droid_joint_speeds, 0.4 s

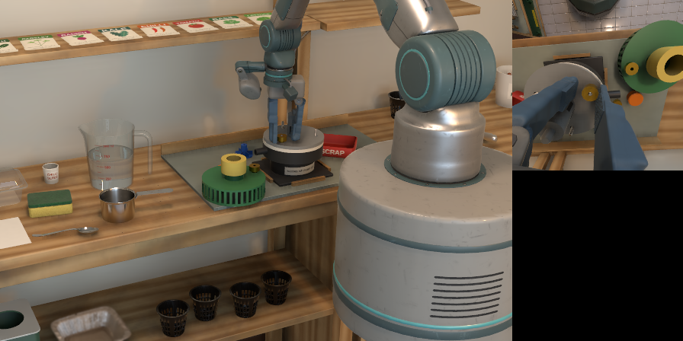R joints -17 54 92 0 33 20, 606 176 117, 1 0 -100, 6 100 0, 33. Torso joints 326. Base. Camera -1252 515 867, 90 -14 -41, -15 -99 2

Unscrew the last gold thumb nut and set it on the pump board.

[0.02, 0.04, -0.10, 0.01, 0.07, 1.74, 0.63, 0.000, 0.000, 0.000, 0.000]
